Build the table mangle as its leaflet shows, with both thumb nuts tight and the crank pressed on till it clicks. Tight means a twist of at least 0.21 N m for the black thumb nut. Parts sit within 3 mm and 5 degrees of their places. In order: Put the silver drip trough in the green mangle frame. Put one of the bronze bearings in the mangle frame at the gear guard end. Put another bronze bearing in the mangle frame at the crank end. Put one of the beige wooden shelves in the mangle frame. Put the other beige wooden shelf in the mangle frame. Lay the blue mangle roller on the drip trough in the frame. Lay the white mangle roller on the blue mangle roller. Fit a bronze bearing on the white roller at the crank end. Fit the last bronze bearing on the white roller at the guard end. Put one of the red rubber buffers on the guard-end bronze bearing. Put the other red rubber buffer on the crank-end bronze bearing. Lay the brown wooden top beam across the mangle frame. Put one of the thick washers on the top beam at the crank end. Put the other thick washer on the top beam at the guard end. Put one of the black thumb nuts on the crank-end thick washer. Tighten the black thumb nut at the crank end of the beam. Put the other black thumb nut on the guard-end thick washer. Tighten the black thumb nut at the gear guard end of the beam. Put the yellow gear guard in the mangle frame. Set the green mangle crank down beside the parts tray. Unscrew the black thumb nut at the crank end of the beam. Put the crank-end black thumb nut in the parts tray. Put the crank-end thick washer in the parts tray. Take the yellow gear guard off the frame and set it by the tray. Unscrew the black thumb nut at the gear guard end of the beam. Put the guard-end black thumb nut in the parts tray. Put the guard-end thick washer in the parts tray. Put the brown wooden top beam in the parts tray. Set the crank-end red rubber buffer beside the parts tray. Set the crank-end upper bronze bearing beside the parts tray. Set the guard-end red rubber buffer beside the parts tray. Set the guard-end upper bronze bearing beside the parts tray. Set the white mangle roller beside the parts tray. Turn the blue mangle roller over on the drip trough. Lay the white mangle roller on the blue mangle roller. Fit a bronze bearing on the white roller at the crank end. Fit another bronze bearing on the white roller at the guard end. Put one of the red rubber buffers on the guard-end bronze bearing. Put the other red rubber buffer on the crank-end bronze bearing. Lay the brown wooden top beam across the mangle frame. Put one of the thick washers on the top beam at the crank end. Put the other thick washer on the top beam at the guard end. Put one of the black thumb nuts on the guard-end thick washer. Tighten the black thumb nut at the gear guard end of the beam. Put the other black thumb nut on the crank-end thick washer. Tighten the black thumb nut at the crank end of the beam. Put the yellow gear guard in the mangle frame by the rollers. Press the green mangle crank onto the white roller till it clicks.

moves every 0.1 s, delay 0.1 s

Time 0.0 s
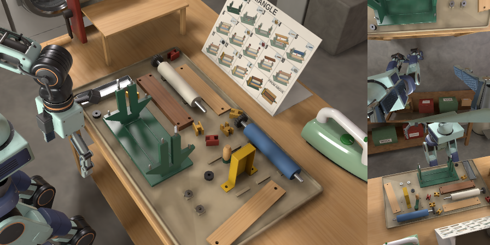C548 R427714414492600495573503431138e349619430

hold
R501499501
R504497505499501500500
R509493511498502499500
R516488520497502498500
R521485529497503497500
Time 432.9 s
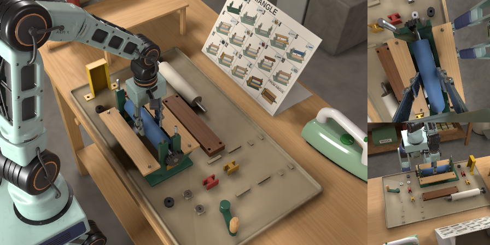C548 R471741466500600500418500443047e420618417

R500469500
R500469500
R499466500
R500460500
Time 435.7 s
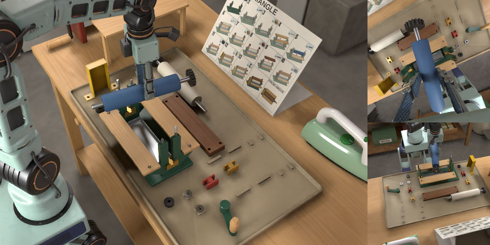C548 R471707468499600500547500412047e413616405

R498498501500482500500
R498499501500482500500
R498499502500481500500
R499499502500481500500
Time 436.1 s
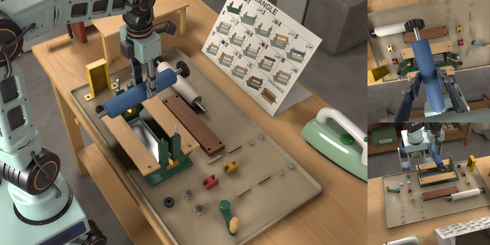C548 R470707469499600500572501431047e413616405

R499499502500482500500
R499499501500482500500
R498499501499482500500
R498499501499482500500
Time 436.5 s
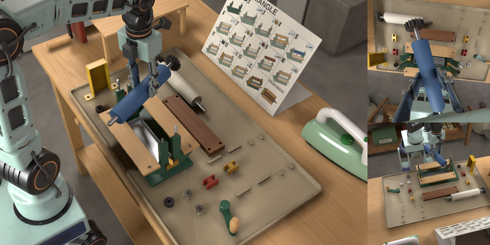C548 R469708469499600500589501454047e413616405

R499499501500482500500
R499499501500481500500
R499499501500482500500
R499499502500482500500
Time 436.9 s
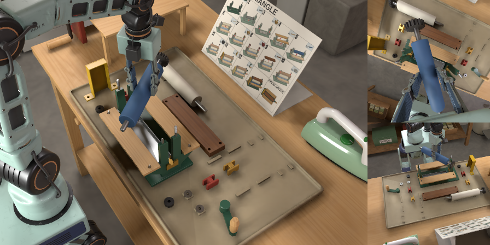C548 R469709470499600500597501477047e413616406

R498499501499482500500
R499499501499482500500
R499499501500482500500
R499499501500481500500
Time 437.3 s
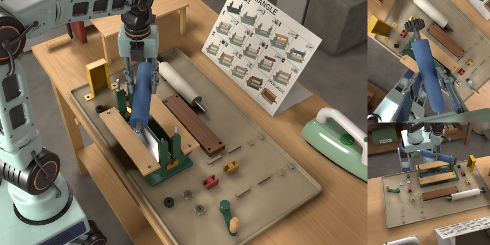C548 R468709471499600499600501509047e413616407

R498499501500482500500
R499499501500482500500
R499499501500482500500
R499499501500483500500
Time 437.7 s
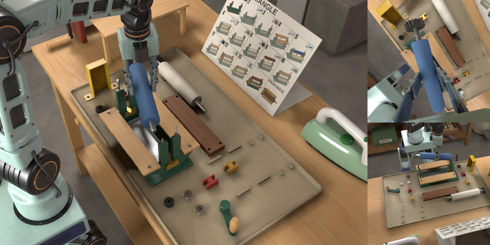C548 R468710471499600499594501533047e414616407

R499499501499484500500
R499499501499487499500
R499499501500490499500
R499499500500494500500
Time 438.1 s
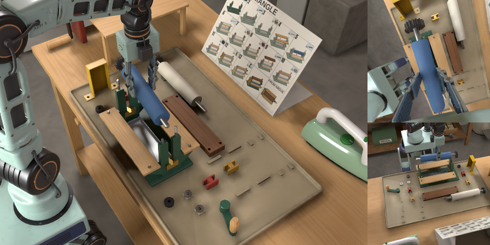C548 R468711472500600499585501553047e414616407

R499500500
hold
R499499500500500500500
hold
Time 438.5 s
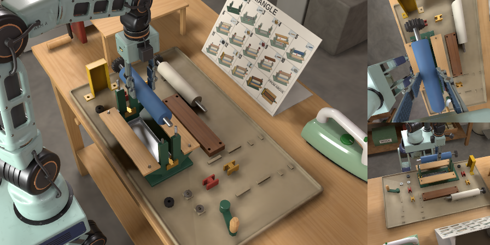C548 R467712472499600499583501556047e414616408

hold
hold
R500504500
R500512500
R500522499
